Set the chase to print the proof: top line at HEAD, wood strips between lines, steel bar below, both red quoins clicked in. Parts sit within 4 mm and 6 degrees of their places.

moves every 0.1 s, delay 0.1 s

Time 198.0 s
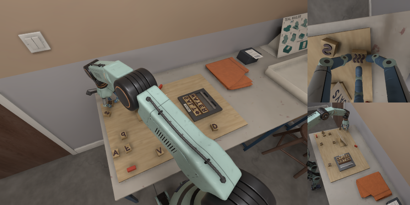C552 R437666383507600502527496596033t500473646i521515646m483510644e488574322

R501493501
R504486502500501500500
R514480506500504500500
R526479510500508500500i495491497
R540481513501512500500
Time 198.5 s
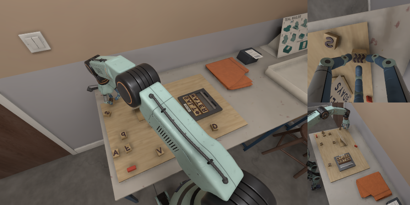C552 R441660385507600502531496595032t500473647i521515647m484509644e491570322

R551486514501515500500
R557490513500516500500
R558493511500517500500
R559494510500518500500t500507498i496491498
R559496509500517500500
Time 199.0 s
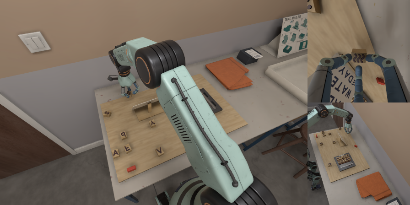C552 R470654392507600500557496582032t500473647i522515647m484509644e505554325

R560497509500517500500
R560497508500517500500
R559498508500517499500
R560499507500518499500
R560499506500518499500
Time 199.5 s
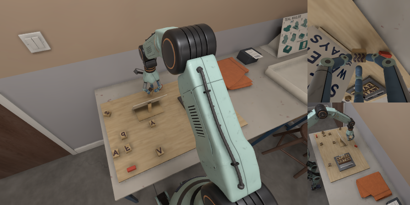C552 R503652396506600498580496560032t500473647i523514647m484509644e521545327

R560499506500517499500
R559500505500517499500
R560500504501517499500
R559501503501517499500
R560502503500517499500
